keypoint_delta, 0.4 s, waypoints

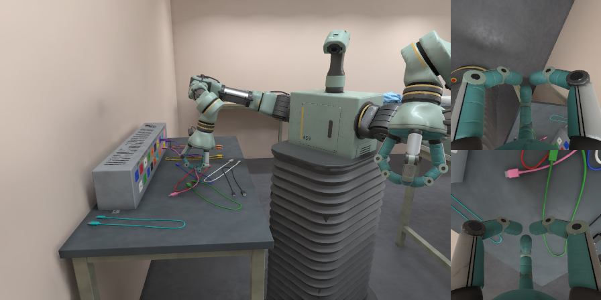R -113 369 943, -25 97 -3, 96 25 8, 13, tips 0 -14 132, 13 7 132, -12 7 133. L 323 217 466, -21 93 -31, -50 -38 -78, 12, tips 0 14 132, 12 -7 132, -12 -7 133. Base. Camera 487, 0 30 95, 100 2 0

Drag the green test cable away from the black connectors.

R578523426531510533536502500t500499500i500501500m500500499 L500500500498498496502502503t500500500i500500500m500500501 B500500500
